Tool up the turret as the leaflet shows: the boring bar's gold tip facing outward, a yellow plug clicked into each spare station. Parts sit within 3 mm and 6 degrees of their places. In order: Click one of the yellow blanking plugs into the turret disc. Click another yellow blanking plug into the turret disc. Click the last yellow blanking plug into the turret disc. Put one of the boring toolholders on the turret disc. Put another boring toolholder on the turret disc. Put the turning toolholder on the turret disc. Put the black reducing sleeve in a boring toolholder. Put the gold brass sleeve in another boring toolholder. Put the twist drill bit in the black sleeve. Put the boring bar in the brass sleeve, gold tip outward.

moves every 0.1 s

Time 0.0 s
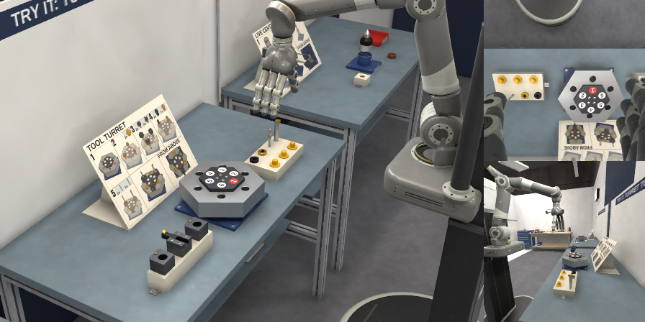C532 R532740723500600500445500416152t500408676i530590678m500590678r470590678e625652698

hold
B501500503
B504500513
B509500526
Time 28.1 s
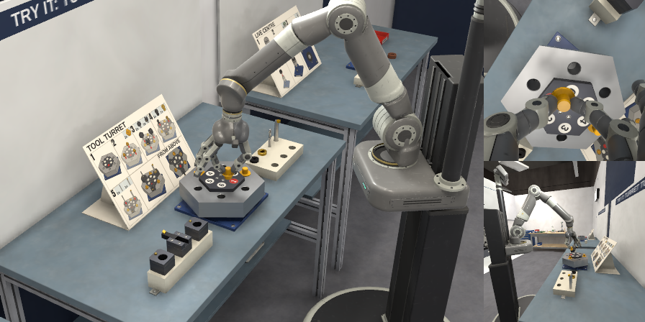C532 R490792701493600500400493493014t500479675i530597676m500516678r470594676e570661684

R486521477500507500500
R493518489499503501500
R497512497499501501500
R500505500
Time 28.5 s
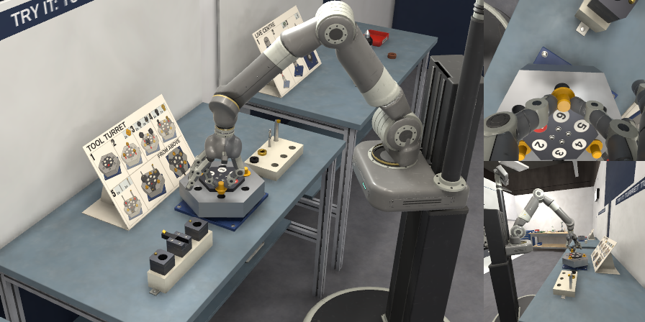C532 R486800695493600500400493500014t500479675i530597676m500516678r470594676e563665681

R500501499500500501500
hold
hold
R501503501
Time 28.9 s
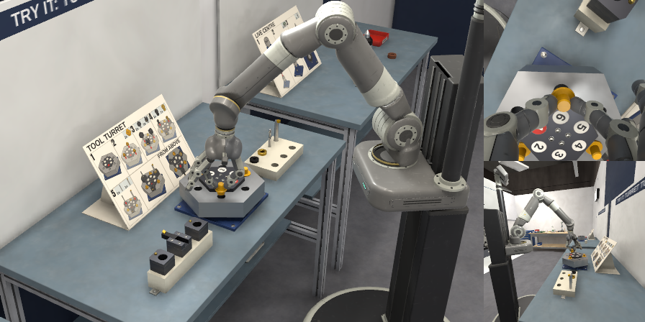C532 R486800695493600500400493500014t500479675i530597676m500516678r470594676e563665681

R501505500
R501507500501500501500
R500508500
R500509500500500500500
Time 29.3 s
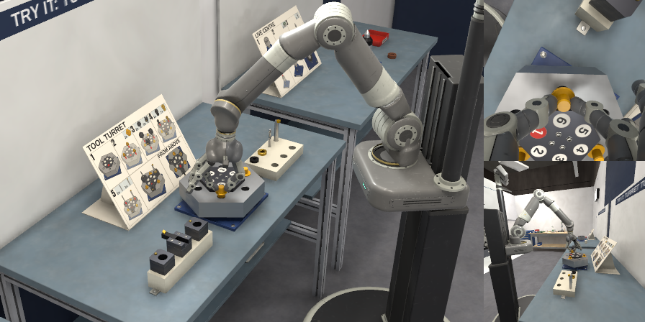C532 R486803695492600501400492500014t500479675i530597676m500516678r470594676e562666680

R500510500
R500510500
R500509500
R500507500
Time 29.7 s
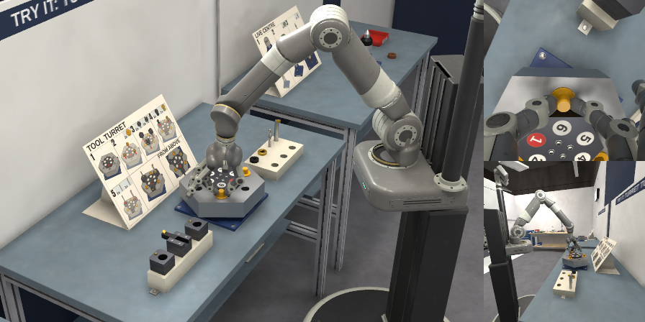C532 R486807695492600501400492500014t500479675i530597676m500516678r470594676e559667680

R500507500
R500508500
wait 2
R500504500t500507498m500489496
R500501500t500499500m500499500
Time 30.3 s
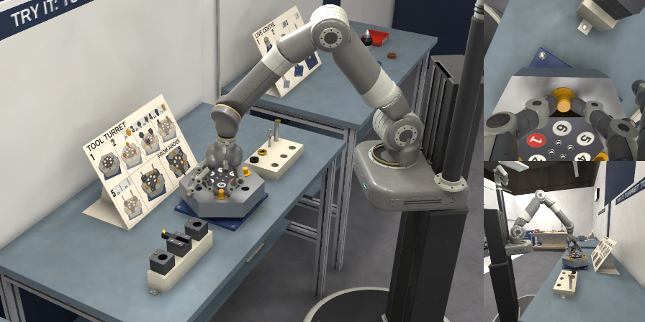C532 R486807695492600501400492500014t500479675i530597676m500516678r470594676e560667681

R500500500t500498500m500501500
Rt500497500m500503500
Rt500496500m500504500
Rt500493500i500508496m500508500r500509496
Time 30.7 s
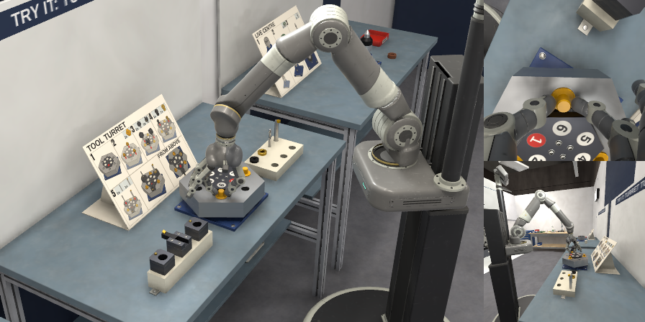C532 R486807695492600501400492500021t500476675i530598676m500520678r470594676e560667681

Rt500492500i500516491r500519490
R500499500t500492500i500520487r500518490
R500493500t500494500i500516488r500516490
R499486498500501500500t500493500i500510492m500506500r500513491
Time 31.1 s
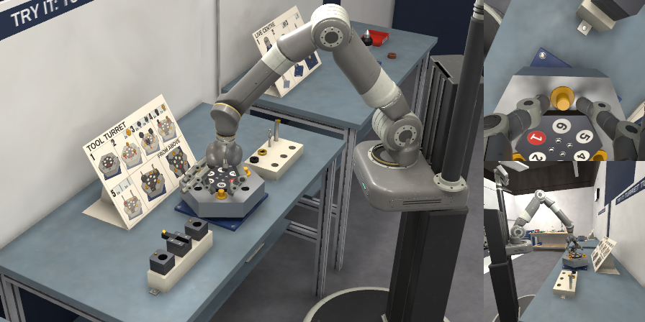C532 R486806694492600501400492500034t500468676i530615666m500526678r470613666e560667681

R496480492500504500500t500487500i500508493m500514500r500510492
R492479483500507499500t500486500i500508493m500517500r500507494
R486485471500511498500i500505496
R481493463500514498500i500503497
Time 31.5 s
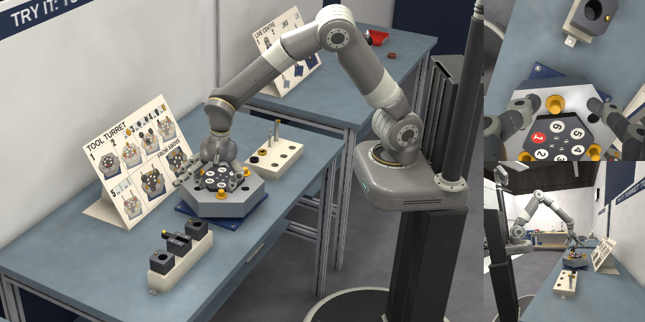C532 R481797685494600501401493514064t500455676i530621661m500542678r470624658e563666676

R479498460500516499500i500505496m500503500
R480500461499516499500
R481501461499515499500
R482503463499515499500
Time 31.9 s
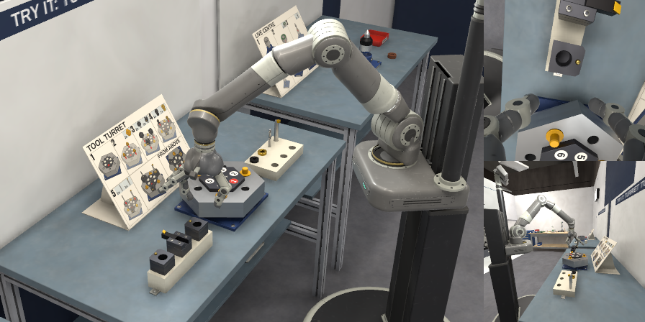C532 R472797667496600502408496538067t500453676i530624658m500544678r470624657e558672665

R484506468499513499500
R487508475499510500500
R492509485500506500500
R497507493
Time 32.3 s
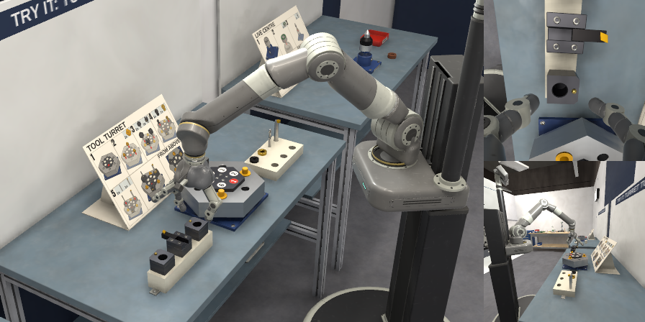C532 R468800658498600502414497550067t500453676i530624657m500544678r470624657e553679658

R499504498
R500501500499500501500
hold
hold
